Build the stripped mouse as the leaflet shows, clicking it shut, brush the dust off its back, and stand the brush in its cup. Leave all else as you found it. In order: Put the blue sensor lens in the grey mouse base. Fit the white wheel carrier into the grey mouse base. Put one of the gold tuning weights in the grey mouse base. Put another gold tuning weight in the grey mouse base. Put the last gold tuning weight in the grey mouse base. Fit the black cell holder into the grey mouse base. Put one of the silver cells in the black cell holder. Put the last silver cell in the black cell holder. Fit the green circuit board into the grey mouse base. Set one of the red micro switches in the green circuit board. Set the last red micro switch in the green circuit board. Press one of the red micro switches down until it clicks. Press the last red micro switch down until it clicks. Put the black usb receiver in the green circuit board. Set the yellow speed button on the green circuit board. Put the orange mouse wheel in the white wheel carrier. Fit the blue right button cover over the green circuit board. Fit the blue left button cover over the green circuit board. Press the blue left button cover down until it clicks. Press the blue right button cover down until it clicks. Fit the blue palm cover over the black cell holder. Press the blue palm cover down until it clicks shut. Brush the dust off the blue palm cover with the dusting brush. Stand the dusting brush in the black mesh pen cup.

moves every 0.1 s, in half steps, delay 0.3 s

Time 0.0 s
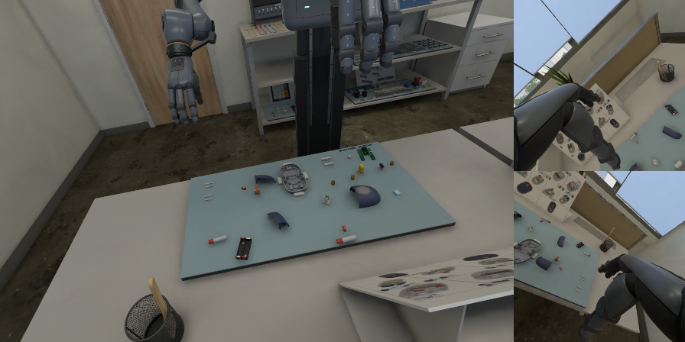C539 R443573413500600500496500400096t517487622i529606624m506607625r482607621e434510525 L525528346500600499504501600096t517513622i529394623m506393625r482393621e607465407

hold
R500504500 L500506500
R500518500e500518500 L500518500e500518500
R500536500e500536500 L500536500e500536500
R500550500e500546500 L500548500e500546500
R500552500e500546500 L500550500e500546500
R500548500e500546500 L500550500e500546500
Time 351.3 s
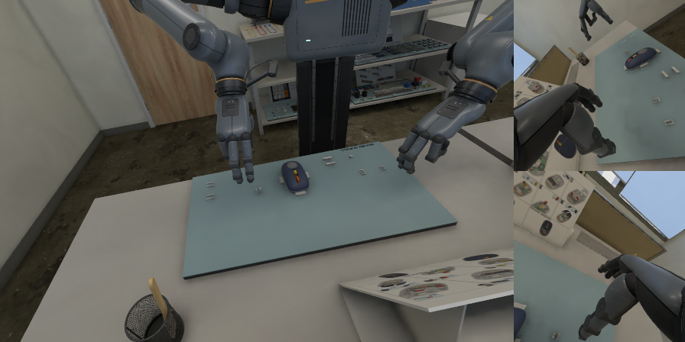C539 R480583360500600502492502400096t517487622i529606624m506606625r487540566e424497442 L576595359500600498591500542070t517496624i528410625m506410624r487460567e662501412

R467472442496516496500t500517501i499486500m500488500
R463472432493526496500t500512500i499488500m500488500
R461474428491534497500t500510500i499488500m500488500
R463478430490538496500t500512500i499487500m500488500
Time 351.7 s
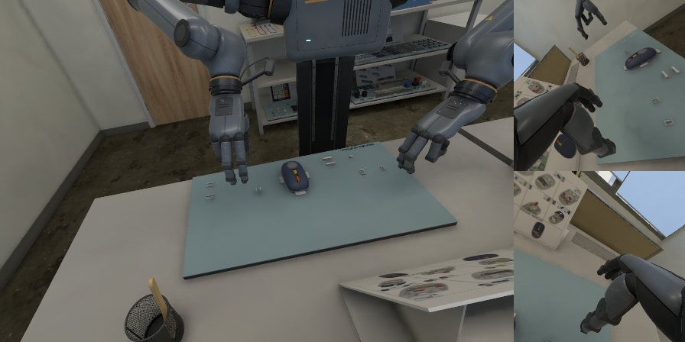C539 R477580354501600501488501401084t517498624i528596625m506601624r487540566e425497441 L576594359500600498591500542070t517496624i528410625m506410624r487460567e662501412

R464482434487542496500t500516500i499488500m500488500
R464484437487544499500i499488500m500488500
R466486438487546499500t500510500i499490500m500488500e521502448
R469488438487546499500t500501500i500495500m500489500e525500446
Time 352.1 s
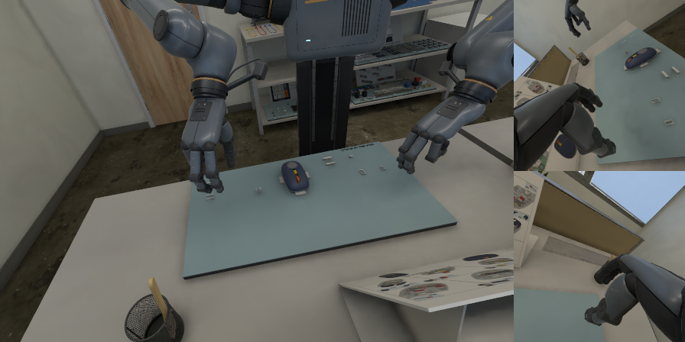C539 R469574339504600494463496407054t517512624i527581625m506586624r487540566e426497434 L576595359500600498591500542070t517496624i528410625m506410624r487460567e662501412

R469490438486546500500t500502500i500497500m500495500
R469492441486548503500t500499500i500499500m500500499
R470494442487550504500t501510498i500494499m500497499r500500499
R471496441487550504500t500501500i500499500m500498500r500500501
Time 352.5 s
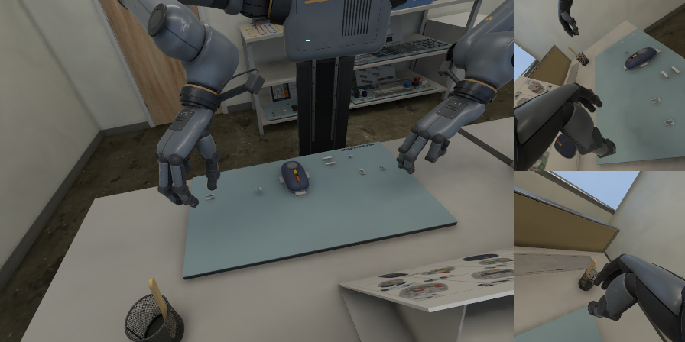C539 R462572325501599484434489426032t517522624i526570625m506572625r487540566e431498424 L576595359500600498591500542070t517496624i528410625m506410624r487460567e662501412

R473498442486548506500t501509498i500496499m500496499r500500499
R473500442487548507500t501517495i499492498m500491498r500500497
R473504442489550509500t500498501i500502501m500500501r500500501
R474508444489550511500r500500501
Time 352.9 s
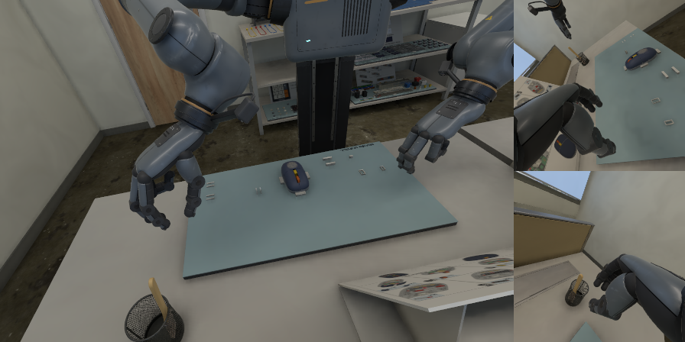C539 R455571312491597476412481456025t517527623i525567624m506569624r487540567e439500411 L576594359500600498591500542070t517496624i528410625m506410624r487460567e662501412

R478512451490544510500t499488503
R484516459492536509500
R489520475494524506500
R493522487497514506500
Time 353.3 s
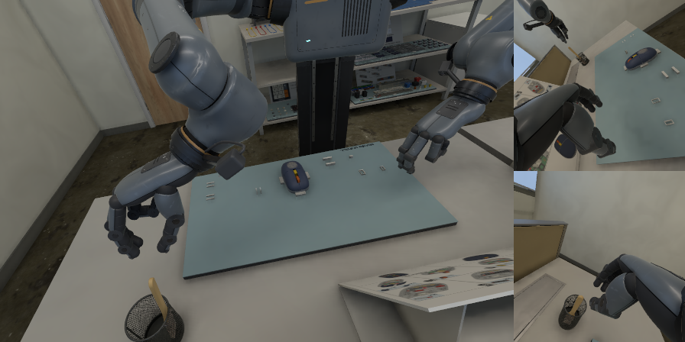C539 R449572300476594475404473492023t517528623i525568625m506568625r487540566e453507396 L576595359500600498591500542070t517496624i528410625m506410624r487460567e662501412

R496514496
R499508499
hold
R499502501
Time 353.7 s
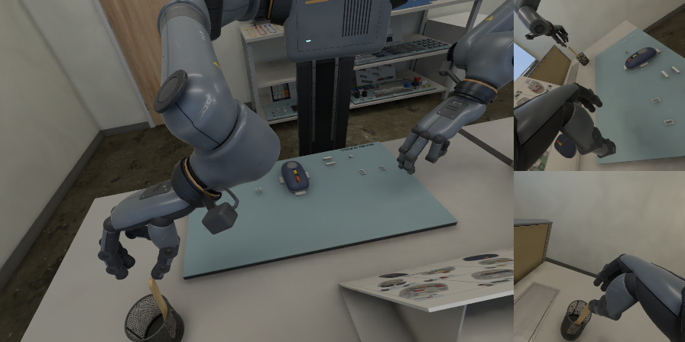C539 R447577295468592476405470508027t517525624i525569625m506569625r487540566e467514389 L576595359500600498591500542070t517496624i528410625m506410624r487460567e662501412

hold
hold
hold
R501514499499498499500
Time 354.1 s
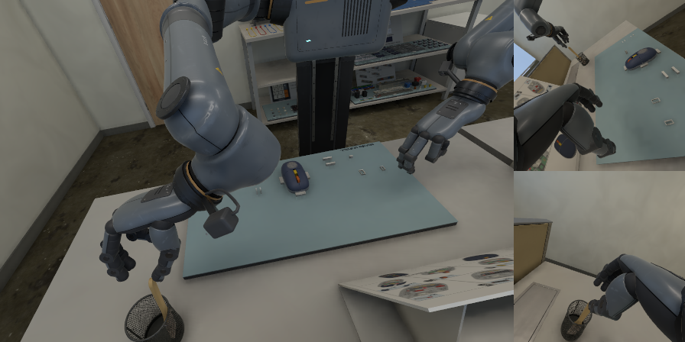C539 R447577295468592476405469508027t517525624i525569625m506569625r487540566e468515388 L576595359500600498591500542070t517496624i528410625m506410624r487460567e662501412

R500528497499496499500
R500538497500496500500
R499538499
R500534500
R503526500
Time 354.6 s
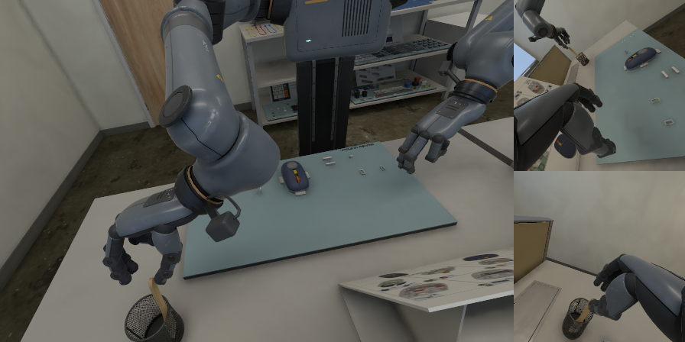C539 R447580295469592475405470507027t517525624i525569625m506569625r487540566e467516388 L576595359500600498591500542070t517496624i528410625m506410624r487460567e662501412

R500516500
R500508500
R500504500
hold
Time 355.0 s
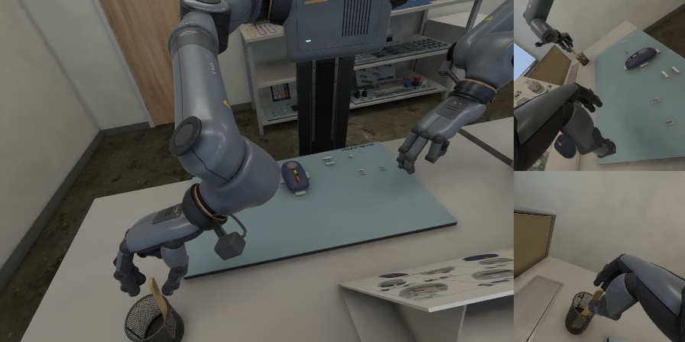C539 R447587295469592475405470506027t517525624i525569625m506569625r487540566e469520388 L576595359500600498591500542070t517496624i528410625m506410624r487460567e662501412

hold
hold
Rt500506500i499493500m500494500
hold
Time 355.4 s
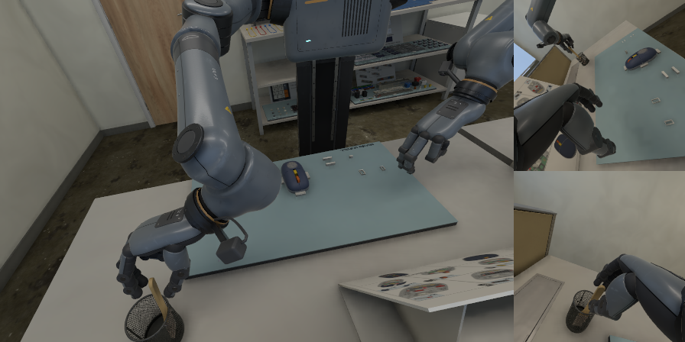C539 R447589295469592475405470506027t517525624i525569625m506569625r487540566e470521388 L576595359500600498591500542070t517496624i528410625m506410624r487460567e662501412

Rt500506500i499493500m500494500
Rt500505500i499492500m500494500
Rt500504500i499493500m500494500
Rt500504500i499492499m500494500
Rt500505500i499493499m500494500
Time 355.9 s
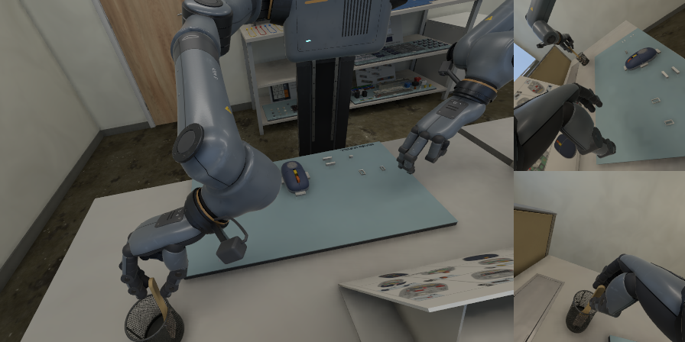C539 R447589295469592475405470506015t517531624i525562625m506563625r487540566e470521388 L576595359500600498591500542070t517496624i528410625m506410624r487460567e662501412

Rt500505500m500494500
Rt500504499i500497499m500498499
Rt502514495i499493497m500494496r500500498
Rt503523490i499489495m500491494r500500497
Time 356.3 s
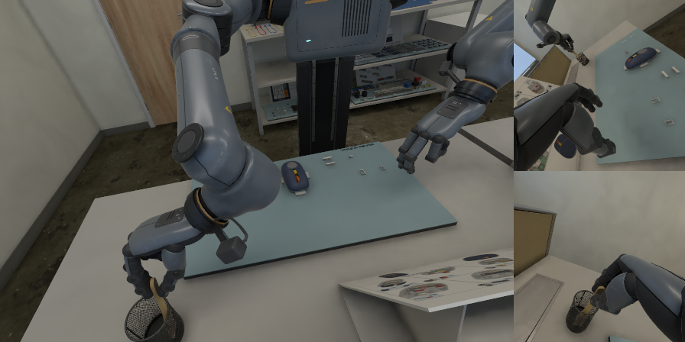C539 R447589295469592475405470506004t517534624i524554625m506556625r487540566e470521388 L576595359500600498591500542070t517496624i528410625m506410624r487460567e662501412

Rt503525489i499487494m500489494
R497496500t503525489i499485494m500489494r500500497
R493486499t503524490r500500497
R492470500
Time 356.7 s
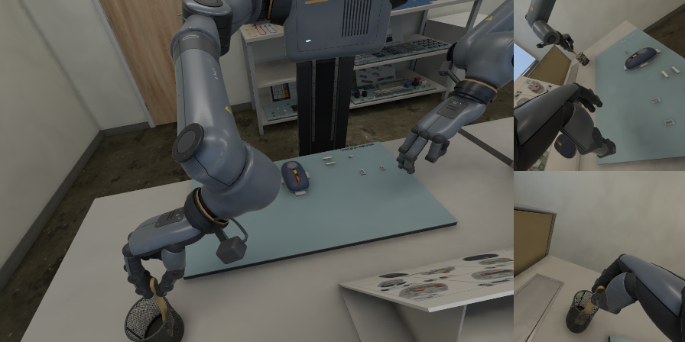C539 R447589295469592475405470506000t517537623i524553625m506554624r487540564e470521388 L576595359500600498591500542070t517496624i528410625m506410624r487460567e662501412

R493452501r500500497
R496432501
R499410501
R504406510r500501498
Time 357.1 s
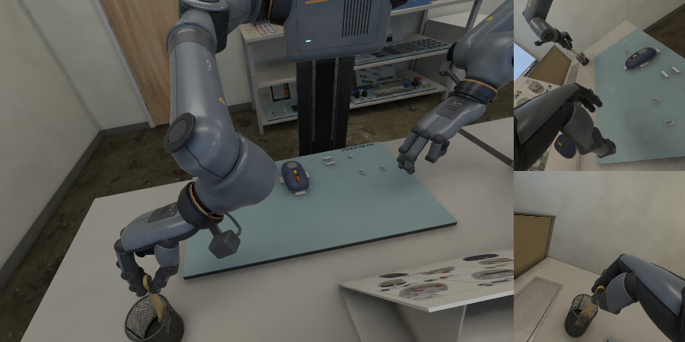C539 R446585295469592475405470506000t517537623i524553625m506554624r487540561e469519388 L576595359500600498591500542070t517496624i528410625m506410624r487460567e662501412

R513416527
R526438548501500499500
R537460570501500496500m500489495r500501498
R547478586
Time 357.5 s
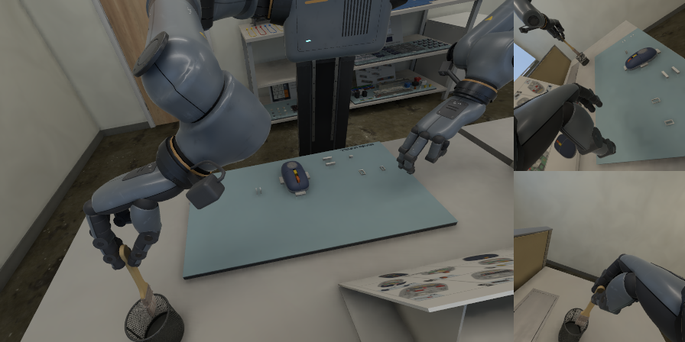C539 R446566296469592475405470506000t517537623i524553625m506554624r487541559e464510390 L576595359500600498591500542070t517496624i528410625m506410624r487460567e662501412

R551486593501502496500
R553492594503502494500
R551496593503502494500
R553500594503500494500
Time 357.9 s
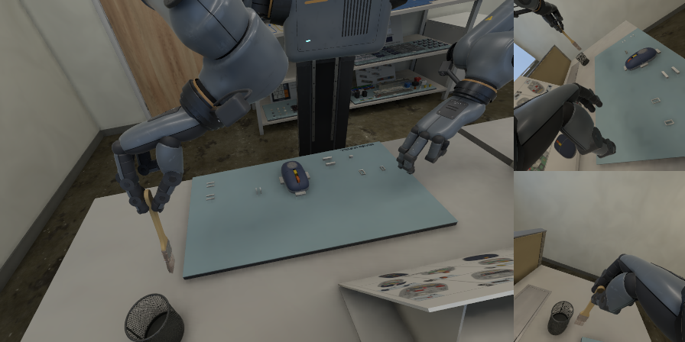C539 R454558311471592475404471506000t517537623i524553625m506554624r487542557e454500398 L576595359500600498591500542070t517496624i528410625m506410624r487460567e662501412

R553500594e487468524
R553504594504502496500e502454518
R554506593503502494500e510448515
R554508593503502494500e514450514
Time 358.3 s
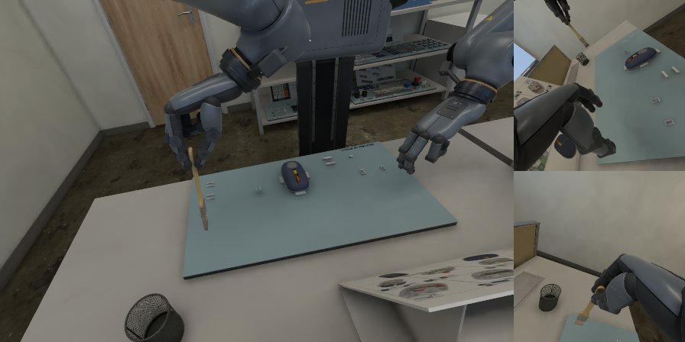C539 R465557331474593475403475505000t517537623i524553625m506554624r487542556e446496405 L576595359500600498591500542070t517496624i528410625m506410624r487460567e662501412

R551510593504502496500e523448511
R551514593504502496500e530448507
R551516593503502494500e535452504
R553518592503502494500e528468497
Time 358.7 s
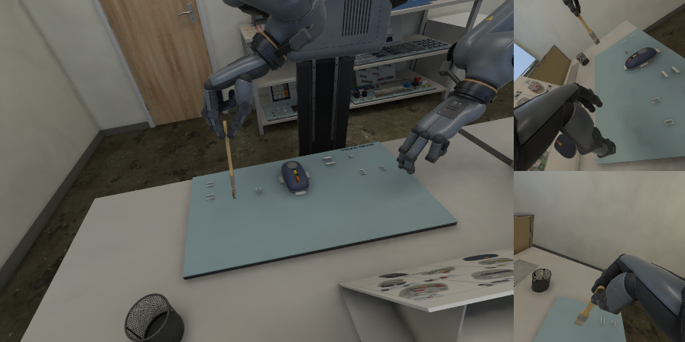C539 R476557351476594476403477506000t517537623i524553625m506554624r487542556e447485409 L576595359500600498591500542070t517496624i528410625m506410624r487460567e662501412

R551522590504502496500e527486487
R549530587504502496500e539484480
R544540580e545490471
R536540561501500496500e541506470
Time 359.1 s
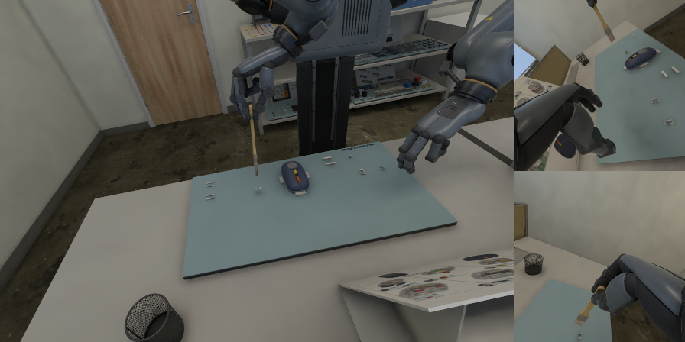C539 R487560371479595477402480506000t517537623i524553625m506554624r487542556e453476410 L576594359500600498591500542070t517496624i528410625m506410624r487460567e662501412

R523538537
R509530517
R501518507
R500508500
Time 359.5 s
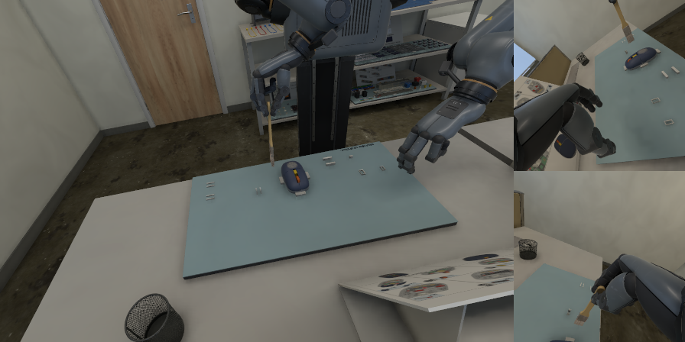C539 R496568386481596478402482506000t517537623i524553625m506554624r487542556e462475405 L576595359500600498591500542070t517496624i528410625m506410624r487460567e662501412

R500502500
hold
hold
R500500500t504524490i499485493m500490495r500501500
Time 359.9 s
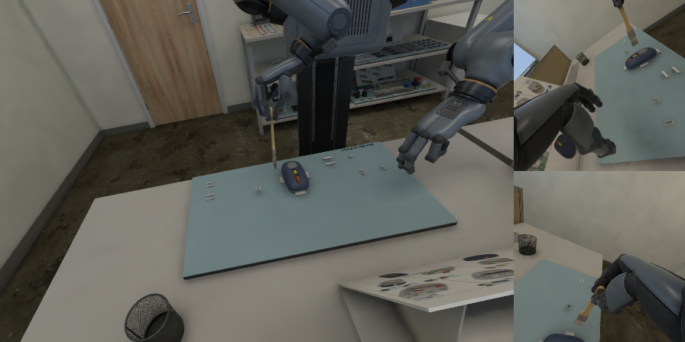C539 R496571387482596478402482506000t517537623i524553625m506554624r487542556e464477402 L576595359500600498591500542070t517496624i528410625m506410624r487460567e662501412

hold
hold
R499514499499496496500
R500524500497492492500
R521518504
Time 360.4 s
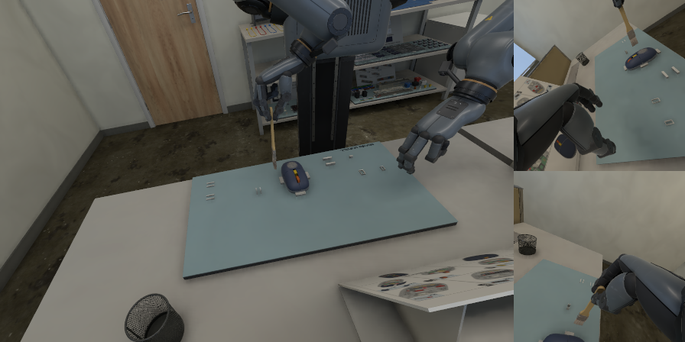C539 R496571387482596478402482506000t517537623i524552625m506554624r486543556e464477402 L576595359500600498591500542070t517496624i528410625m506410624r487460567e662501412

R547506507
R571502508
R582500511
R581500512
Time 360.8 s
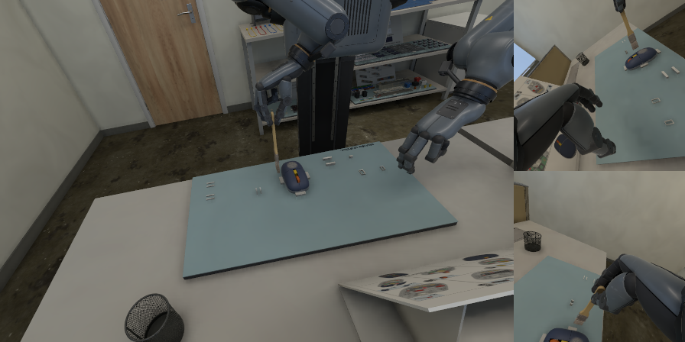C539 R498575388486596477401486503000t517537623i524553625m506554624r486543556e464478401 L576594359500600498591500542070t517496624i528410625m506410624r487460567e662501412

R564500510
R514500503
R465500496
R431500491e438482526
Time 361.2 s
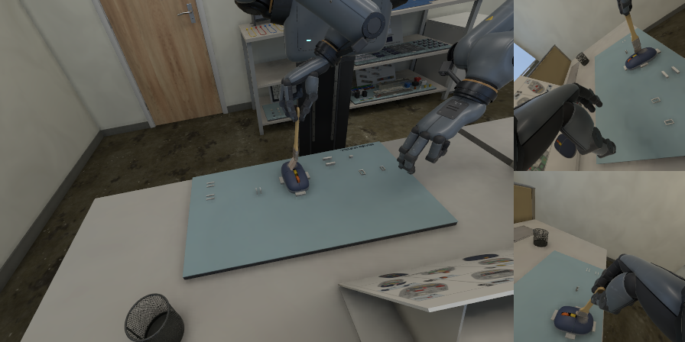C539 R514575390485596477401486503000t517537623i524552625m506554624r486543556e479481393 L576595359500600498591500542070t517496624i528410625m506410624r487460567e662501412

R418500489e427480534
R419498491e428484539
R435498492500500500500
R483500497
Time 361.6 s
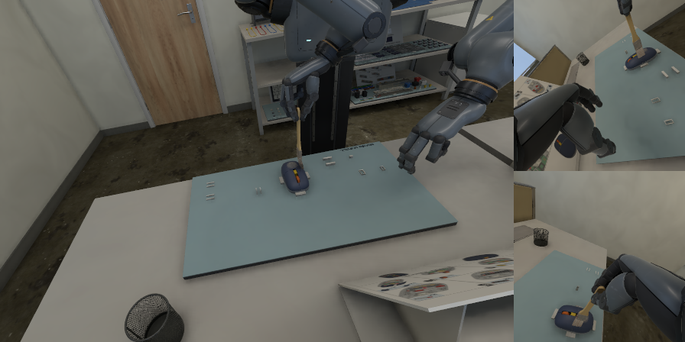C539 R510575389486596477401486502000t517537623i524552625m506554624r486543556e475480395 L576595359500600498591500542070t517496624i528410625m506410624r487460567e662501412

R534500505
R571500508
R583500509
R581500512
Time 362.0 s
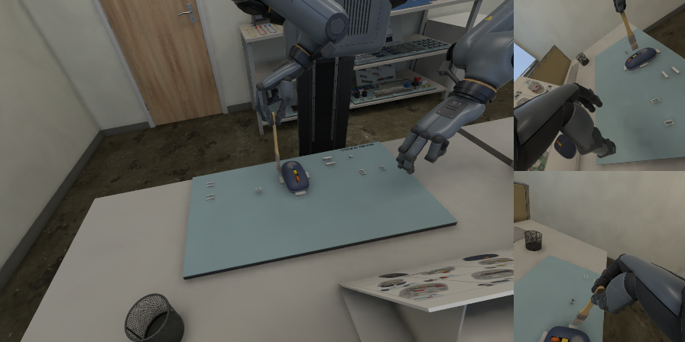C539 R498575388487596477401487502000t517537623i524552625m506554624r486543556e463478401 L576594359500600498591500542070t517496624i528410625m506410624r487460567e662501412

R565500511
R516500504
R463500495
R429500489
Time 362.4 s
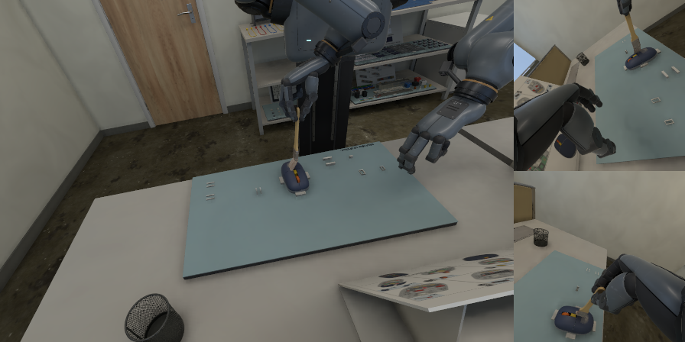C539 R514575390486596477401486502000t517537623i524552625m506554624r486543556e478481394 L576595359500600498591500542070t517496624i528410625m506410624r487460567e662501412

R418500489e430482534
R419500491e431482539
R432500492
R458498495
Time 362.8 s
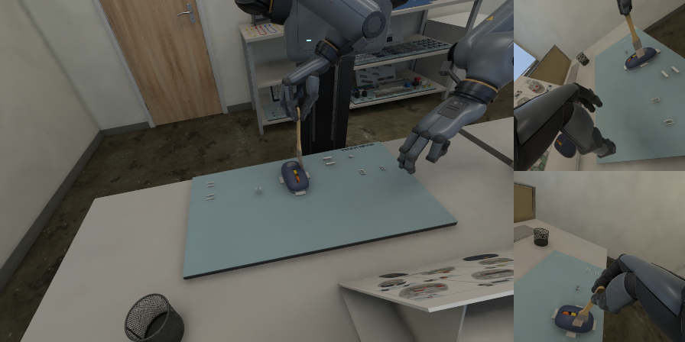C539 R510575389486596477401487502000t517537623i524552625m506554624r486543556e474481395 L576595359500600498591500542070t517496624i528410625m506410624r487460567e662501412

R483498497
R496500499
hold
hold
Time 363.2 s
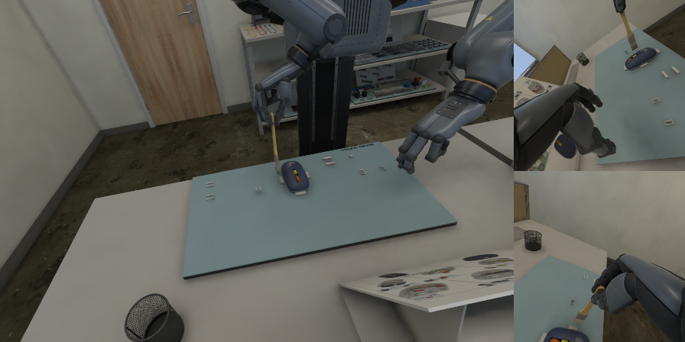C539 R496575387487596477401487502000t517537623i524552625m506554624r486543556e462478402 L576594359500600498591500542070t517496624i528410625m506410624r487460567e662501412

hold
R499500516496502499500
R499502530490504496500
R496502538487504496500
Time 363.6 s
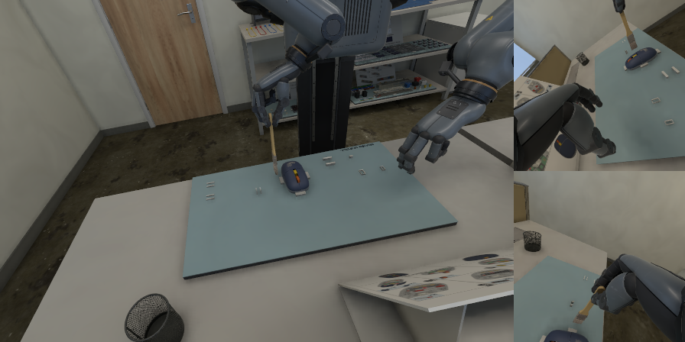C539 R495575387486596477401486502000t517537623i524552625m506554624r486543556e461478402 L576595359500600498591500542070t517496624i528410625m506410624r487460567e662501412

R495502540487504496500
R496502538487504496500
R502502533489504497500
R523502522
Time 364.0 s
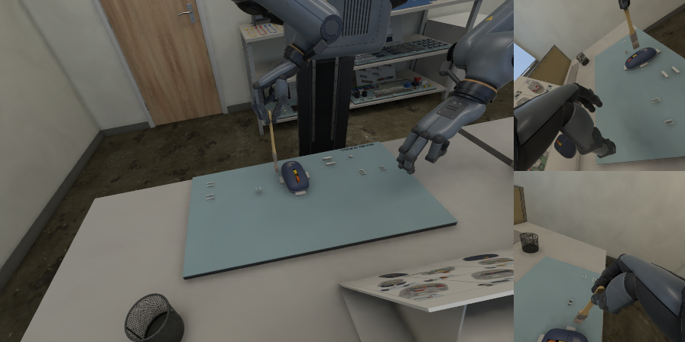C539 R495575392488595471401489505000t517537623i524552625m506554624r486543556e461478402 L576595359500600498591500542070t517496624i528410625m506410624r487460567e662501412

R548500514
R569500509
R581500509e585512463
R579500511
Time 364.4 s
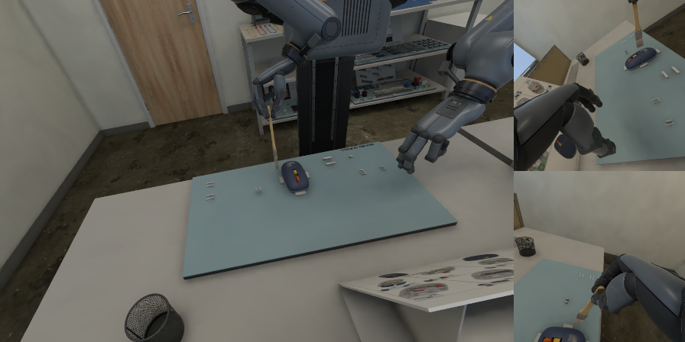C539 R496576398489593464401491508000t517537623i524552625m506554624r486543556e464479400 L576594359500600498591500542070t517496624i528410625m506410624r487460567e662501412

R567500509
R517500503
R463500495
R428500491
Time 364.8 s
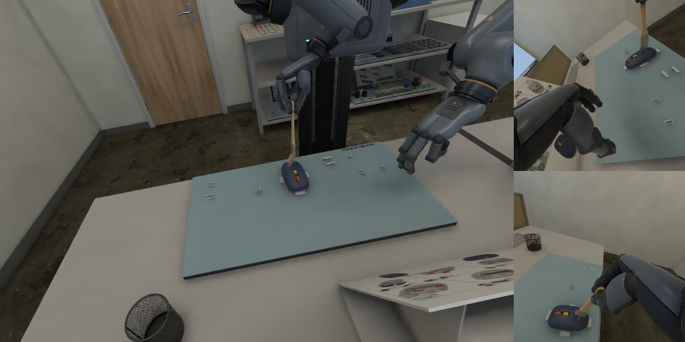C539 R512575401488593464401491508000t517537623i524552625m506554624r486543556e481482393 L576595359500600498591500542070t517496624i528410625m506410624r487460567e662501412

R415500489499500499500
R419500491
R436500493500500500500
R484498499
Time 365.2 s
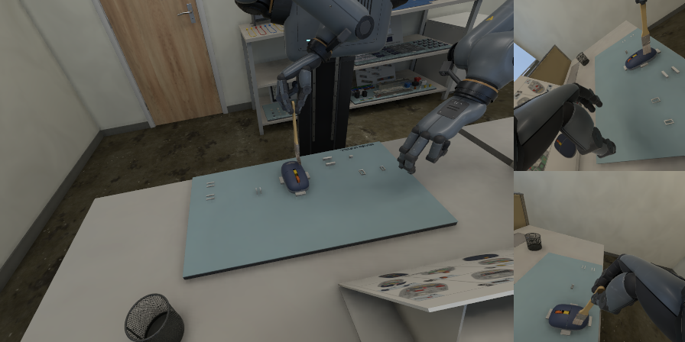C539 R508576400489593465401491508000t517537623i524552625m506554624r486543556e477482394 L576595359500600498591500542070t517496624i528410625m506410624r487460567e662501412

R535498504
R571500508
R583500509
R582500511e585514468
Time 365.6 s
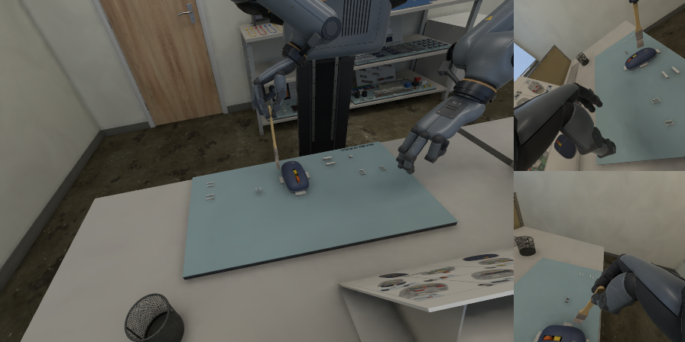C539 R496576399490593464401492508000t517537623i524552625m506554624r486543556e463479400 L576594359500600498591500542070t517496624i528410625m506410624r487460567e662501412

R564500510
R516500504
R465500496
R428500491
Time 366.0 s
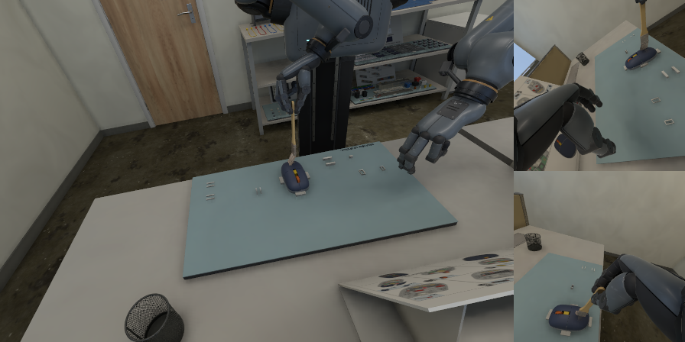C539 R512575401489593464401491508000t517537623i524552625m506554624r486543556e480483392 L576595359500600498591500542070t517496624i528410625m506410624r487460567e662501412

R415500489
R419500491t505524490i499484493
R432498492
R459496496
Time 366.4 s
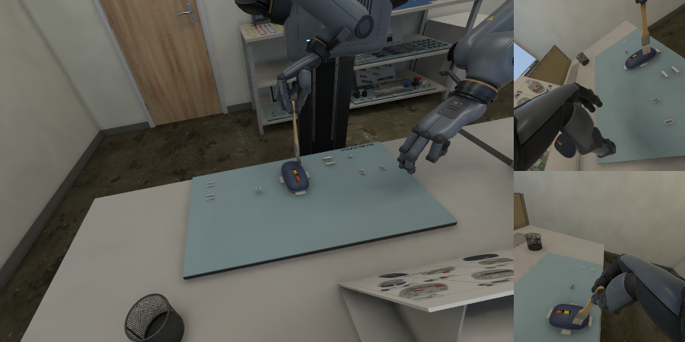C539 R508576400489593464401492508000t517537623i524552625m506554624r486543556e476482394 L576595359500600498591500542070t517496624i528410625m506410624r487460567e662501412

R484492499
R497484500
R500480503
R499484504
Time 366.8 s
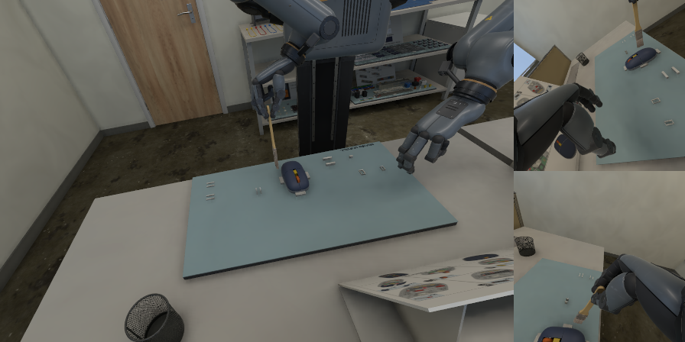C539 R494575398490593464401492508000t517537623i524552625m506554624r486543556e461479402 L576594359500600498591500542070t517496624i528410625m506410624r487460567e662501412

R499488501
hold
R500498500
hold
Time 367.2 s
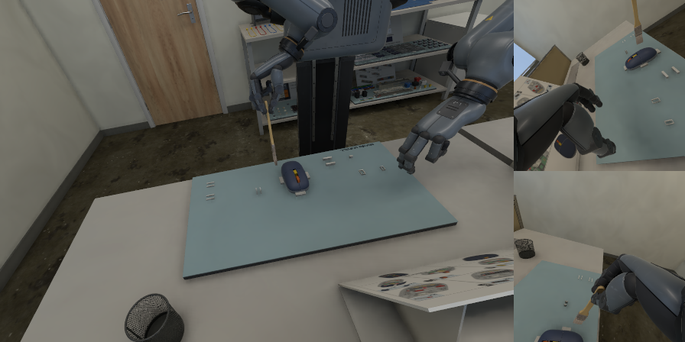C539 R493572399489593464401492508000t517537623i524552625m506554624r486543556e459477405 L576595359500600498591500542070t517496624i528410625m506410624r487460567e662501412

hold
R498496476
R495490448
R495482431e485488521
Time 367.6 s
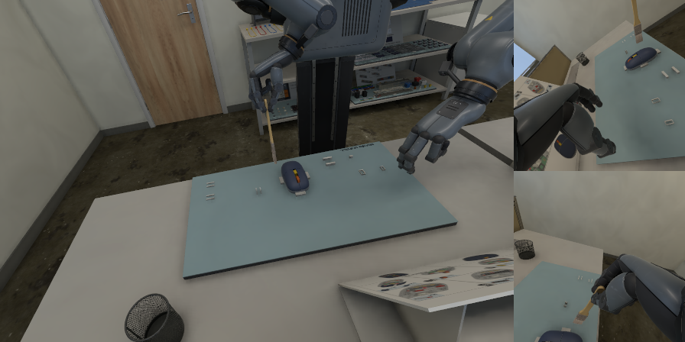C539 R493571399489593464401492508000t517537623i524552625m506554624r486543556e458476405 L576595359500600498591500542070t517496624i528410625m506410624r487460567e662501412

R491474427e486486523
R484458431500500503500
R474448435501498504500m500491496
R463454427500498506500
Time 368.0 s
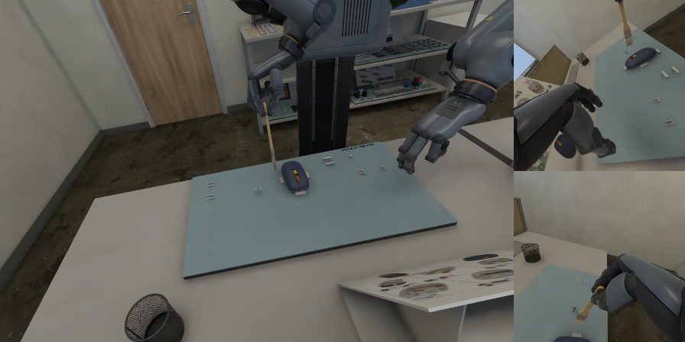C539 R493569387489593465401492508000t517537623i524552625m506554624r486543556e456475408 L576595359500600498591500542070t517496624i528410625m506410624r487460567e662501412

R456468414501498507500
R453478408503498508500
R453484406503500508500
R453486406503500508500e508502489
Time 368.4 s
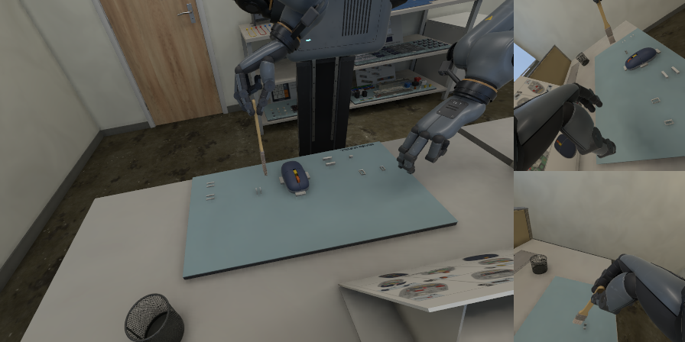C539 R486559372487593466401489508000t517537623i524552625m506554625r486543556e451473415 L576594359500600498591500542070t517496624i528410625m506410624r487460567e662501412

R453488406501498507500e514504483
R453492406500498508500e515508479
R451496407501498510500
R451498404503498508500
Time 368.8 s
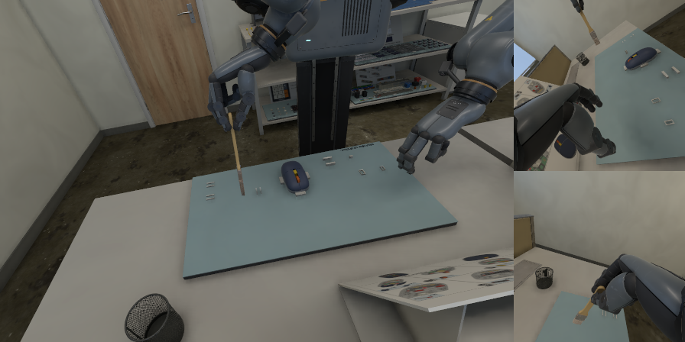C539 R476556351482593469402483507000t517537623i524552625m506554625r486543556e450474414 L576595359500600498591500542070t517496624i528410625m506410624r487460567e662501412

R451500404503498508500
R454502404501498507500
R454504404500498508500
R454508407500498508500
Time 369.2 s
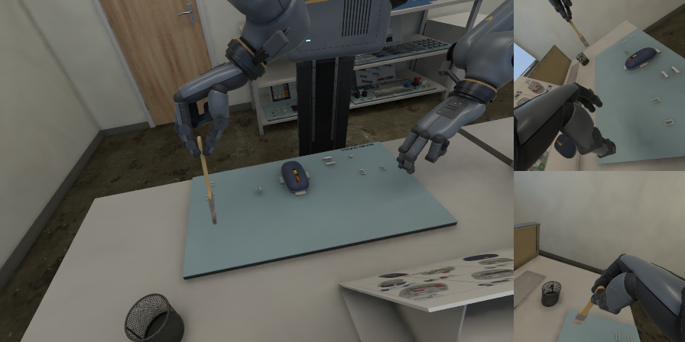C539 R466555331477593471403477505000t517537623i524552625m506554625r486543556e454477409 L576595359500600498591500542070t517496624i528410625m506410624r487460567e662501412

R454514407501498510500
R457520410501498507500
R461526417501498507500
R474530441500498506500
